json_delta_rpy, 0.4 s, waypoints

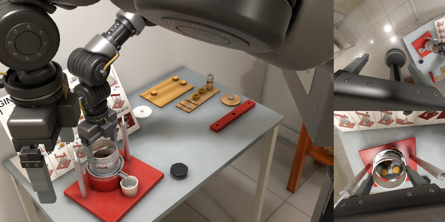R 591 -143 140, 0 0 -100, -59 -80 0, 85. L 547 283 518, 0 0 -100, 0 -100 0, 110. Base. Camera 375 672 909, 2 -79 -61, -100 -1 -2

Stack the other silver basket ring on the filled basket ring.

{"right": {"position": {"x": -0.1, "y": -0.3, "z": -3.4}, "grip": 0.69}, "left": {"position": {"x": -0.1, "y": 0.3, "z": 0.0}}}
